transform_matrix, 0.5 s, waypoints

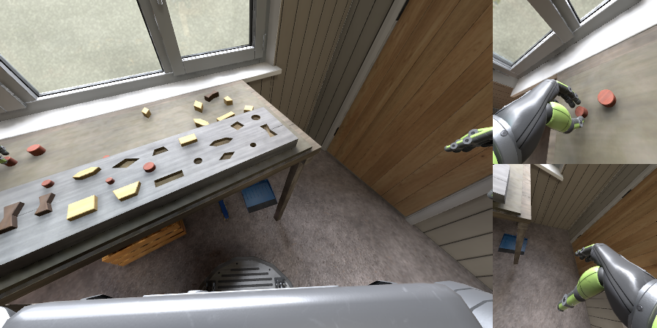R 278 -469 161, 1 0 -100, 99 -16 1, 96, tips 15 -12 123, 21 106 124, 4 106 125, -13 107 122, -28 104 102. L 456 731 51, -1 0 -100, -68 -73 0, 26, tips 15 -27 125, 24 -67 126, 6 -68 126, -10 -40 66, -21 -39 59. Base. Head -2 51. Camera 95 -2 425, 63 -3 -78, -4 -100 0
right matrix: 0.163 0.987 0.010 0.278 0.987 -0.163 0.002 -0.469 0.004 0.009 -1.000 0.161; gripper: 0.096; thumb: 0.015 -0.012 0.123; index: 0.021 0.106 0.124; middle: 0.004 0.106 0.125; ring: -0.013 0.107 0.122; little: -0.028 0.104 0.102
left matrix: 0.731 -0.682 -0.008 0.456 -0.682 -0.731 0.003 0.731 -0.008 0.003 -1.000 0.051; gripper: 0.026; thumb: 0.015 -0.027 0.125; index: 0.024 -0.067 0.126; middle: 0.006 -0.068 0.126; ring: -0.010 -0.040 0.066; little: -0.021 -0.039 0.059
base: 0.000 0.000 0.000
head: -0.041 0.893

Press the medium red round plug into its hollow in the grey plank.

right matrix: 0.163 0.987 0.009 0.278 0.987 -0.163 0.004 -0.470 0.005 0.009 -1.000 0.161
left matrix: 0.724 -0.689 -0.005 0.456 -0.689 -0.724 0.003 0.731 -0.006 0.001 -1.000 0.039; gripper: 0.003; thumb: 0.016 -0.037 0.122; index: 0.023 -0.058 0.124; middle: 0.006 -0.060 0.124; ring: -0.010 -0.040 0.063; little: -0.021 -0.039 0.057
